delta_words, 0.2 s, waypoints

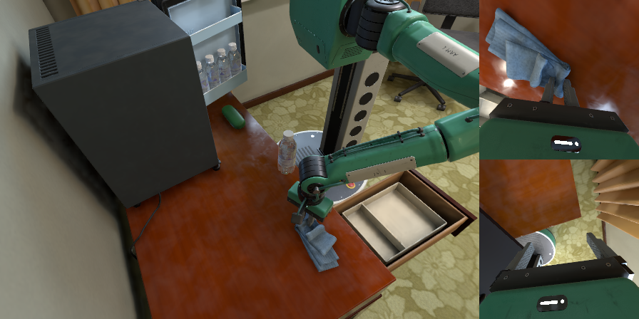R -237 509 1283, 0 100 0, -32 0 95, 110. L 131 717 387, 0 100 -1, -75 1 67, 19. Base. Camera 1498, -7 75 66, 100 9 0

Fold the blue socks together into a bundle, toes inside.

R right 0 L right 2 down 1 near 1 tipaway 0 close 7 B500500500
